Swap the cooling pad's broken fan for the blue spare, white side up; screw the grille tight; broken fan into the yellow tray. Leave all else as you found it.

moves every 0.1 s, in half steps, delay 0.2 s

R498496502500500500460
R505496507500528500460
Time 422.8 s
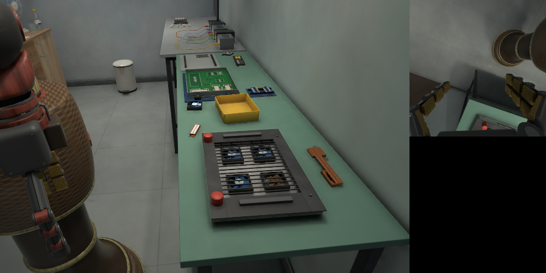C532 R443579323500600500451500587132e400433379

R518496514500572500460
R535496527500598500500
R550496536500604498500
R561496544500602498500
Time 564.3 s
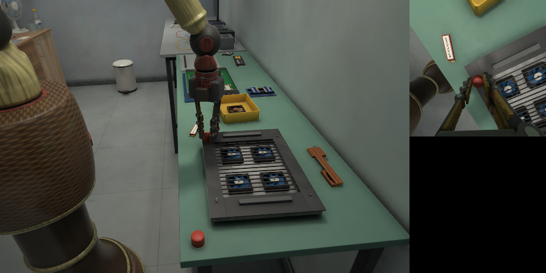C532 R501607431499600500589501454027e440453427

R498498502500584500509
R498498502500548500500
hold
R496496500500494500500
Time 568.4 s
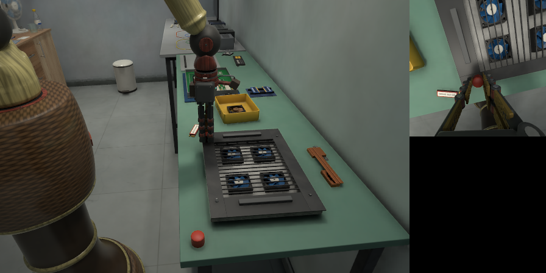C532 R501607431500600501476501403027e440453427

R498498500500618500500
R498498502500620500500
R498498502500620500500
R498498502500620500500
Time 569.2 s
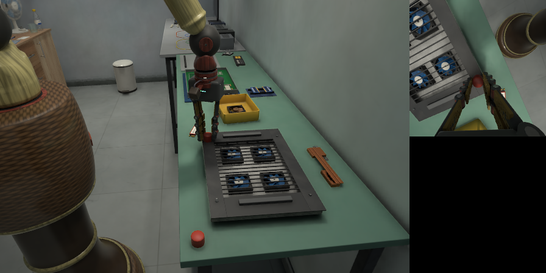C532 R501607431500600500411500545027e440453428

R498498502500620500500
R498498502500620498500
R498498502500618498500
R498498502500618498500
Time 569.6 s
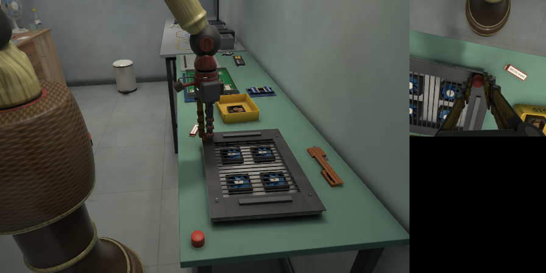C532 R501607431500600499480500598027e440453428

R498498502502620498500
R498498502502620498500
R498498502500620498500
R498498502500620498500
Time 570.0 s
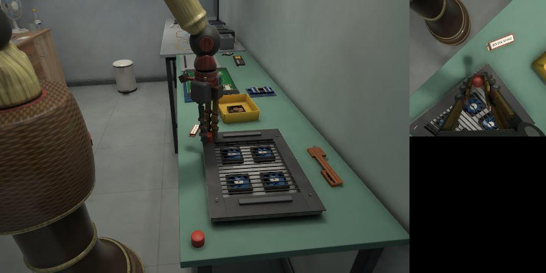C532 R501607431500600499564501577027e440453428

R498498502502618498500
R498498502500618498500
R498498502500620498500
R498498502500620498500
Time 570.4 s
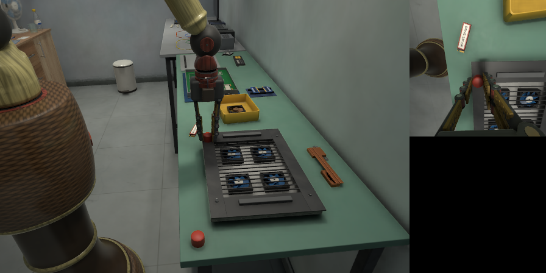C532 R501607431499600500600501498027e440453428

R498498502500620498500
R498498500500614498510
R498496500500582498509
R498496500498548498500
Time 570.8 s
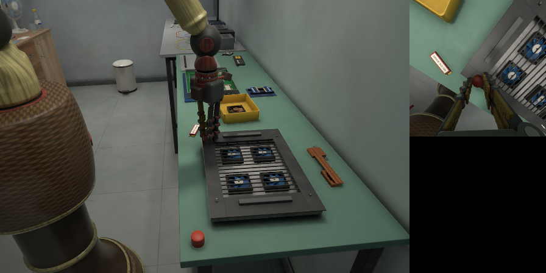C532 R501607431499600500560501420027e440453427

hold
R498496502500494500500
R498496502500448500500
R498496500500404500500
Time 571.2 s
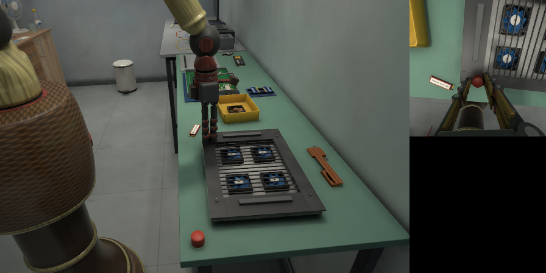C532 R501607431500600500522500402037e440453427

R498496500500384500500
R498496502500380500500
R496496501500380500500
R496498500500380500500
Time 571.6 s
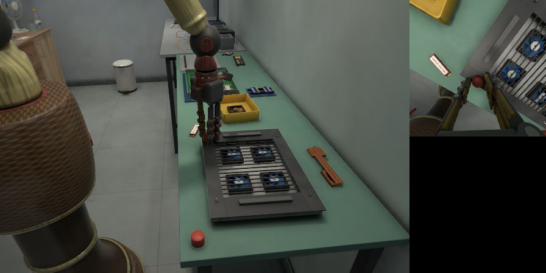C532 R501607431500600500573500432036e440453427

R498498500500382500500
R498496500500382500500
R498496502500380500500
R498496502500380500500
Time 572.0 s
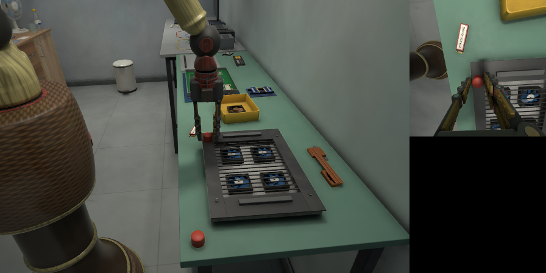C532 R501607431500600500599500515036e440453427

R498496500500382500500
R498496500500382500500
R496496500500380500500
R496496501500380500500
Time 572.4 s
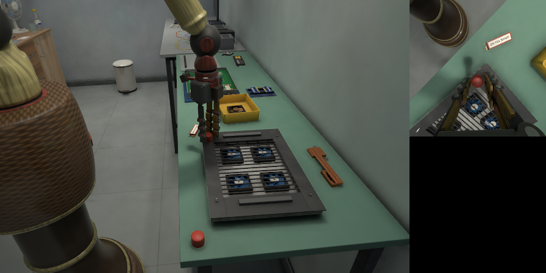C532 R501607431500600500549500587036e440453427

R498498502500382500500
R498498502500382498500
R498496500500380498500
R498496500498380500500
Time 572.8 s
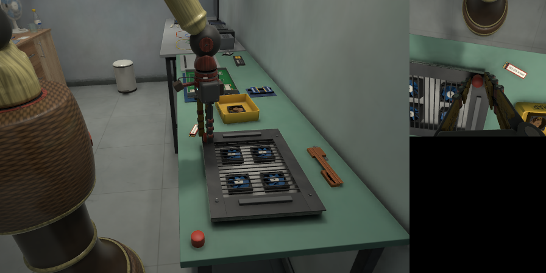C532 R501607431500600500463500593036e440453427

R498496500498380500500
R498496502500382500500
R498496502500382500500
R498496500500380500500
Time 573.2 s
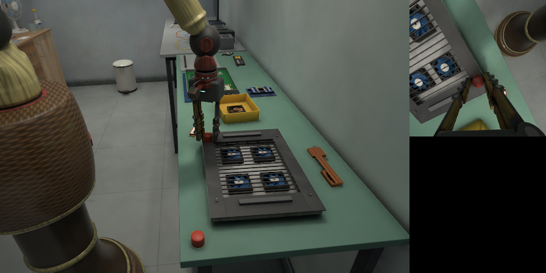C532 R501607431500600500404500528036e440453428

R496496500500380500500
R496496500500382500500
R496498501500382500500
R498498502500388498487
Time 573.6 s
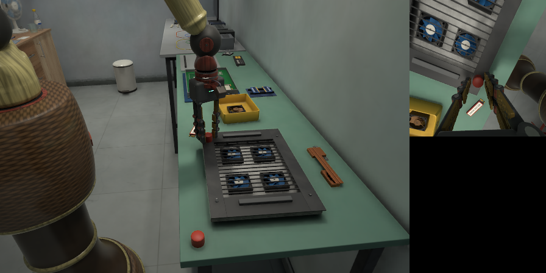C532 R501607431500600500418500442036e440453427

R498496502500418498500
R498496500500456500500
R498496500500482500500
hold
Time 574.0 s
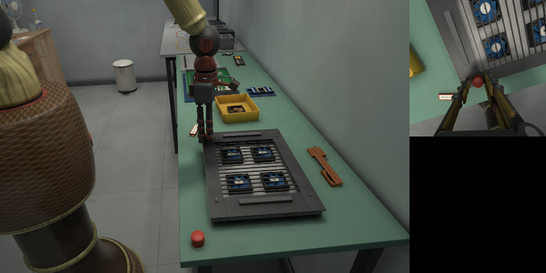C532 R501607431500600500483500402036e440453427

hold
hold
hold
R498496502500550500500
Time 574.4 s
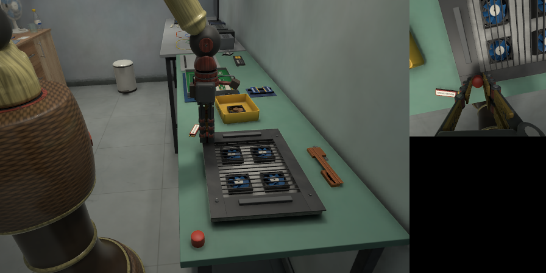C532 R501607431500600500491500400027e440453427

R498496502500600500500
R498496502500618500500
R498496502500618500500
R498496502500618500500
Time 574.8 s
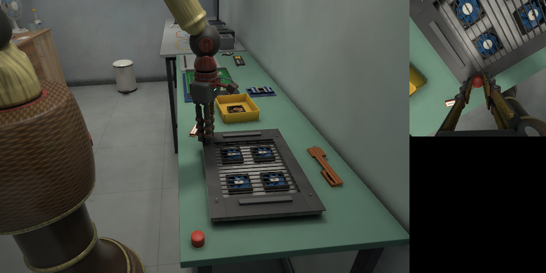C532 R501607431500600500446500416027e440453427

R498496502500620500500
R498496502500620500500
R498496502500620500500
R498496502500618498500
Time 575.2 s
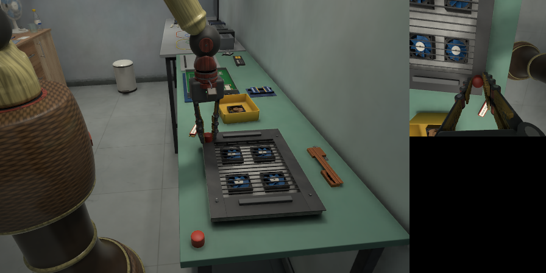C532 R501607431500600500400500490027e440453427

R498496502500618498500
R498496502500620498500
R498496502500620498500
R498496502500620498500
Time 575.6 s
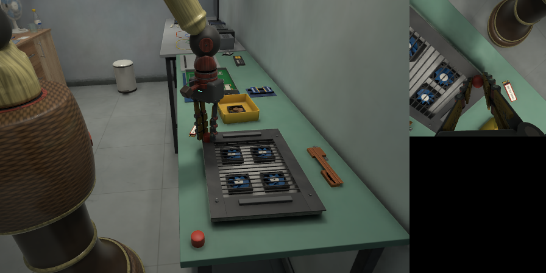C532 R501607431500600500430500572027e440453428

R498496502500618498500
R498496502500618500500
R500496502500620500500
R498496502500620500500
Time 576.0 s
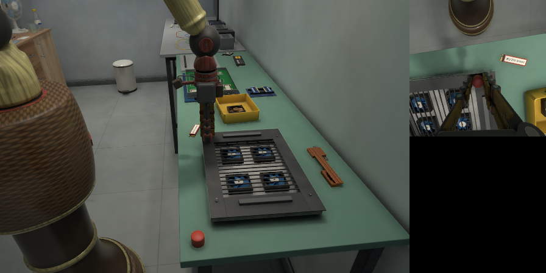C532 R501607431500600500513500599027e440453428

R498496502500620498500
R498496500500620498500
R498496500500618500500
R498496500500618500500
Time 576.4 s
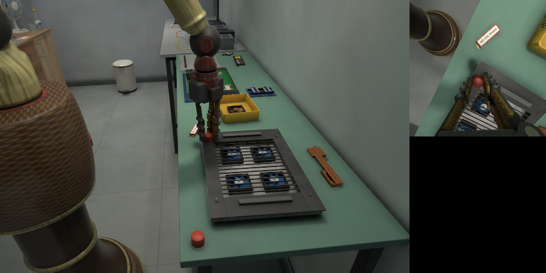C532 R501607431500600500586500551027e440454428

R498496500500620500500
R498496500500620500500
R498496500500620500500
R498496500500618500500
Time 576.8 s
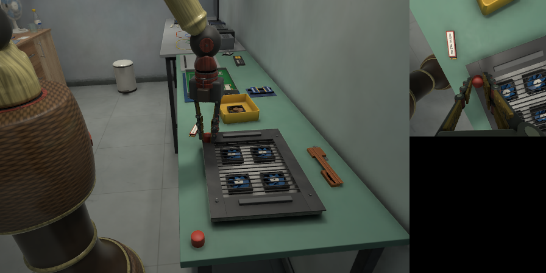C532 R501607431499600500594501465027e440454427

R498496500500612500510
R498496502500584500509
R498496502500548498500
R498496502500520500500
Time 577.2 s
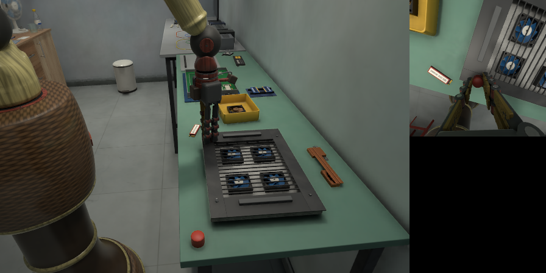C532 R501607431499600500536500407027e440454427

R498496502500494500500
R498496500500446500500
R496498500500404500500
R496496500500386500500
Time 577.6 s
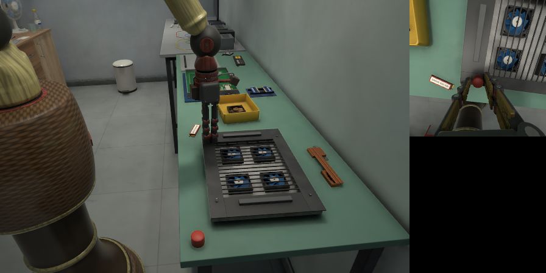C532 R502607431500600500530500405036e440454427

R496496501500382500500
R496496501500380500500
R498498500500380500500
R498498500500380500500
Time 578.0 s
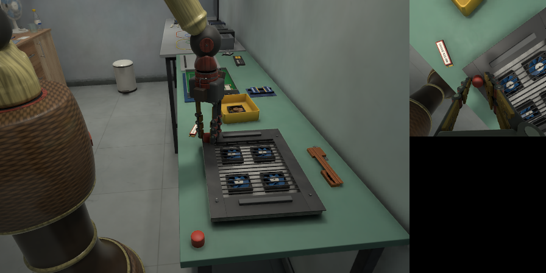C532 R501607431499600500592501460036e440454427

R498496500500380500500
R496496501500382500500
R496496501500382500500
R498496500500380500500
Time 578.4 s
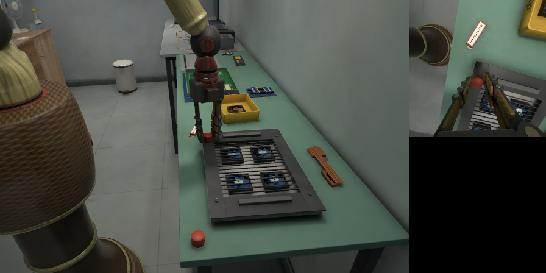C532 R501607431499600500588501547036e440454427

R498496500500380500500
R498496500500382500500
R498496502500382500500
R498496502500380498500
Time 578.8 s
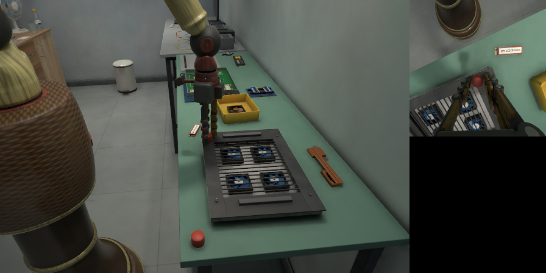C532 R501607431499600500518500598036e440454428

R498498502500380498500
R496498500500382500500
R498496500498382500500
R498496500498380500500
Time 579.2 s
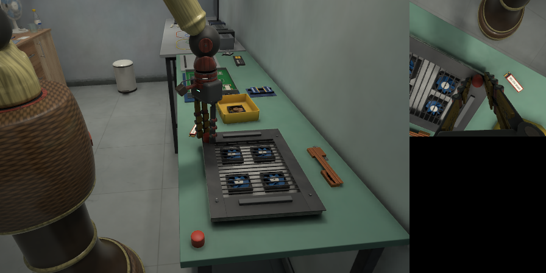C532 R501608431500600500434500575036e440453427

R498496502500380500500
R498496502500382500500
R498496500500382500500
R498496500500380500500
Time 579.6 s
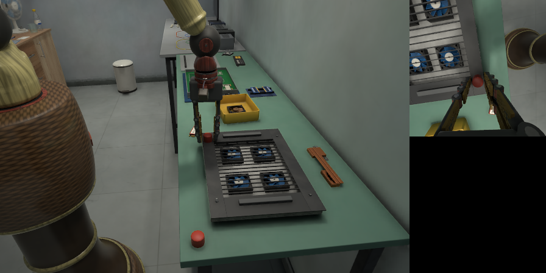C532 R501607431500600500400500495036e440454427

R498496500500380500500
R496496501500382500500
R496498501500388500486
R496498501500418498500
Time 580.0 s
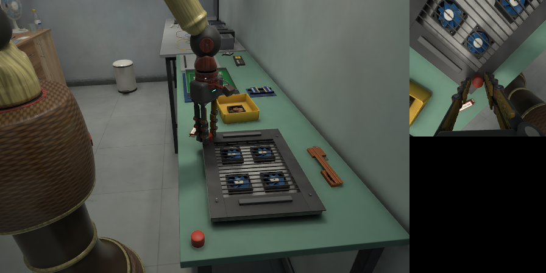C532 R501607431500600500442500418036e440454427

R498496500500456498500
R498494500500482500500
hold
hold
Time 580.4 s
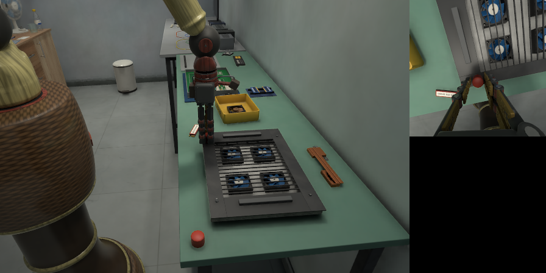C532 R501607431500600500490500401035e440453427

hold
hold
R498498500500500500494
hold
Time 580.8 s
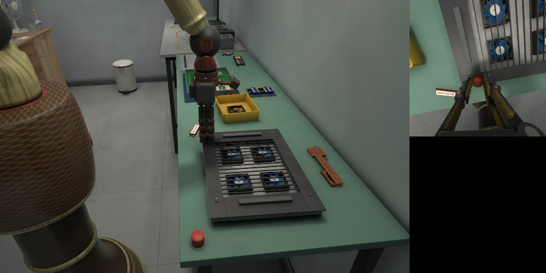C532 R501607431500600500491500400027e440453427

hold
R498498500500540500500
R498498500500578500500
R498498502500592500500
R498498502500592500500
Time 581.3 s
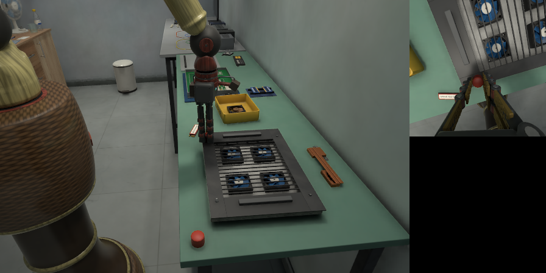C532 R501607431500600501471500404027e440454427

R498498502500592500500
R498498502500592500500
R498498502500594500500
R498496502500500500500
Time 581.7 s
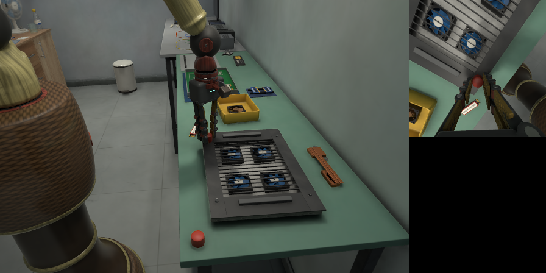C532 R501607431500600500416500445027e440453427

hold
hold
R498496500
hold
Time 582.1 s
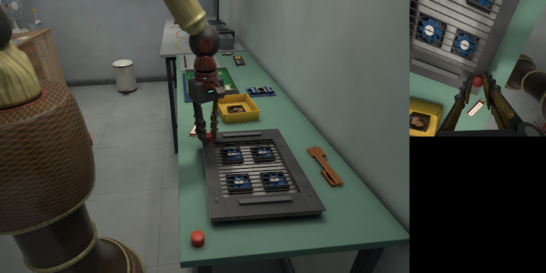C532 R501607431500600500412500453027e440453427

R498496500500498500490
hold
R498498500
R498498502500520500500
R498498502500552500500
R498498502500554500500
hold
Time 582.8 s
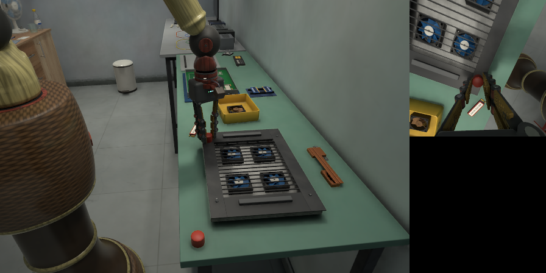C532 R501607431500600500410500457026e440453427

R498498502498510502500
hold
hold
R498496500500500500500
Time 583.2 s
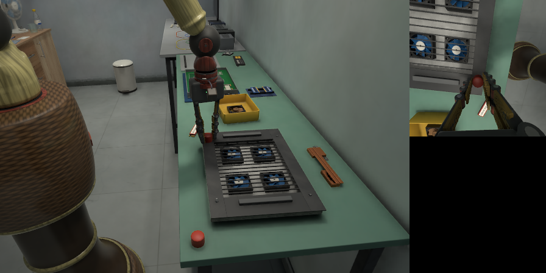C532 R501607431500600500402500478026e440453427

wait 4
R498496502500500500515
hold
hold
hold
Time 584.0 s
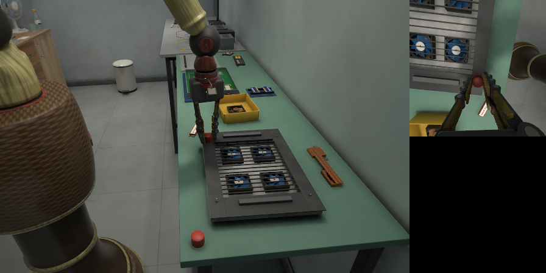C532 R501607431500600500402500479026e440453427

hold
R496498500
hold
hold
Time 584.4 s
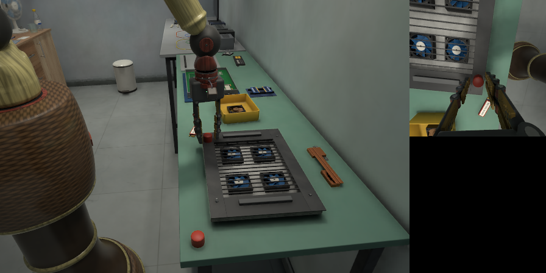C532 R502607431500600500402500479042e440453428

hold
hold
R498472502500496500500
R497452494500490500508
R494450453500486500500
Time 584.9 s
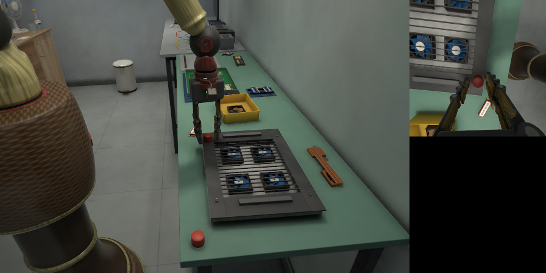C532 R501607431500600500402500479042e440453427

R485468407500484500500
R488482384500484500500
R489494376500486502500
R490498374498484502500
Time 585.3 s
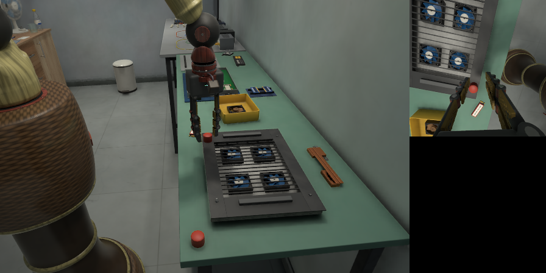C532 R500599418500600500405501468044e435448422

R487498375498484500500
R485496377498484500500
R485496375498484500500
R488498373498484500500
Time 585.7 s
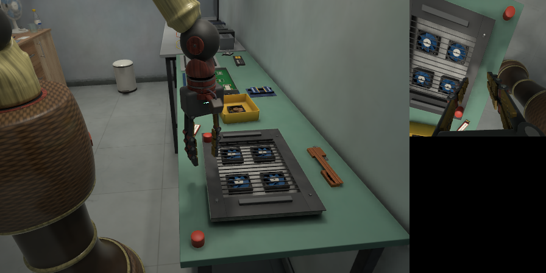C532 R498598391500600501410500457050e434448408

R487498375498484500500
R487500379498486500500
R488500384496486500500
R488506402496484500500
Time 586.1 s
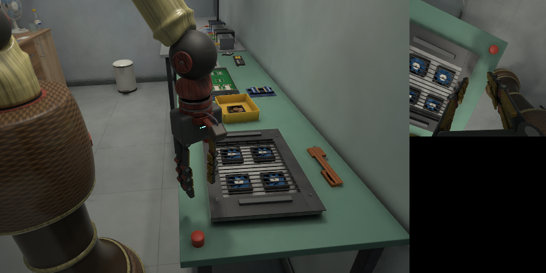C532 R496599363500600501415501447050e433451393

R491512426498484500500
R493518457498488502500
R497516479498492500500
R499508496498496500500
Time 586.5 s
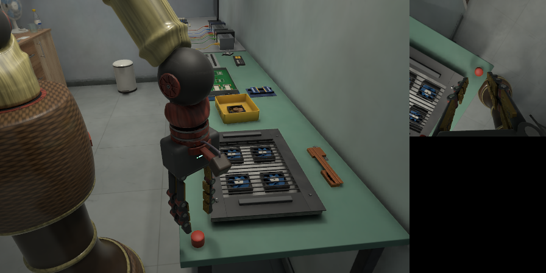C532 R494601344500600501422501438050e433455382

R498500500
hold
hold
hold
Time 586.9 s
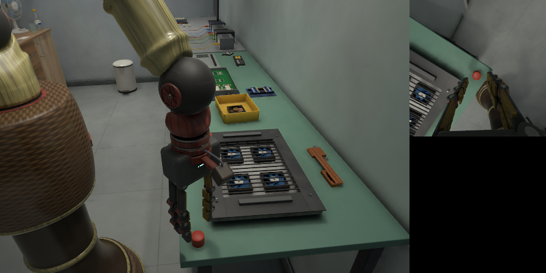C532 R494603343500600500423500436050e434457380

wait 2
R500514504500500500490
R501532506
R500544504
R500542502
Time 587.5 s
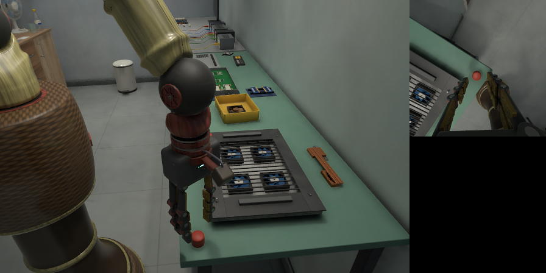C532 R494604343500600500423500436050e434458380

R496532501
R496516500
R496504500
R498498502
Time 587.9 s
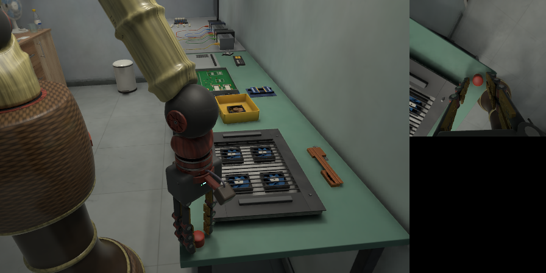C532 R495614343499600500423500436040e438464378

hold
R498496502500500498483
R498496500
hold
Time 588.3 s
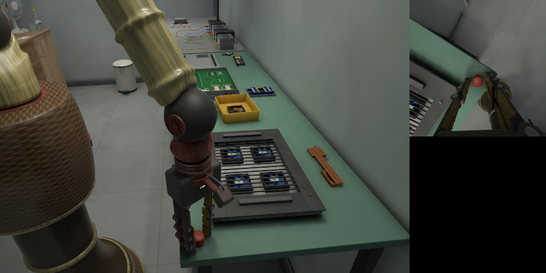C532 R495615343499600500423500436040e438465378

hold
hold
hold
hold
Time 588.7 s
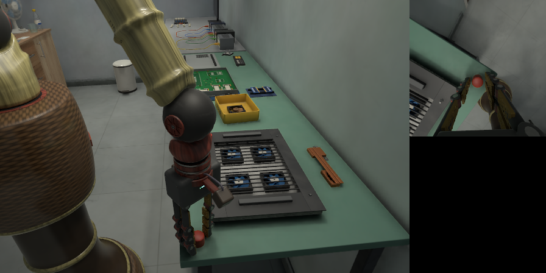C532 R495615343500600500423500436038e438465378

hold
hold
hold
R498474502500492500500
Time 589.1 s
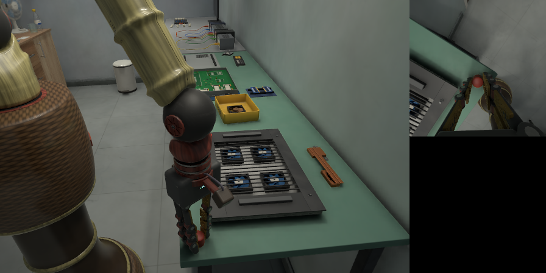C532 R495615343500600500423500436027e438465378

R500450504500484500500
R506426517498480500500
R513422538500480502500
R528442566500480502500
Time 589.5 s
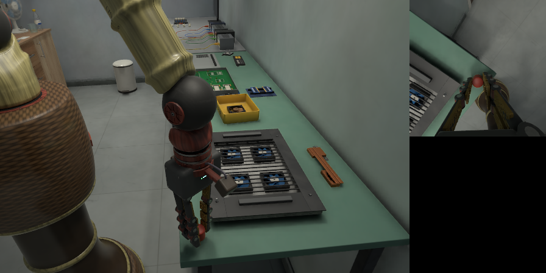C532 R495608344500600500429500430027e436462379

R538476585502480500500
R536504579502480500500
R527514560502480500500
R512518534502484500500
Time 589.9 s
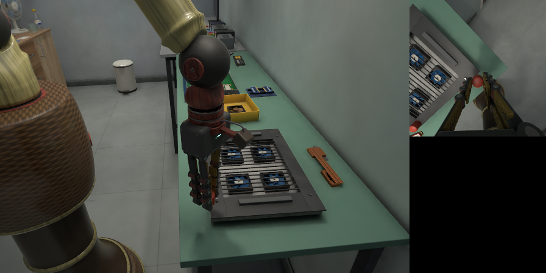C532 R502599358500600499440499420027e436455389

R501516512500490498500
R496508501
hold
R498496502
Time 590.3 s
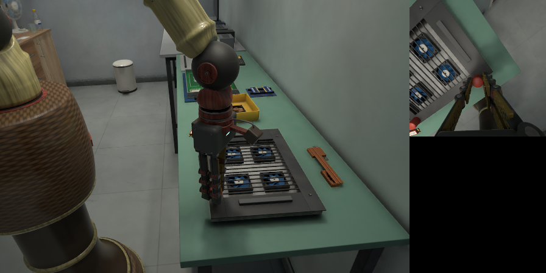C532 R505603364500600500449500414027e439457392

hold
hold
hold
hold
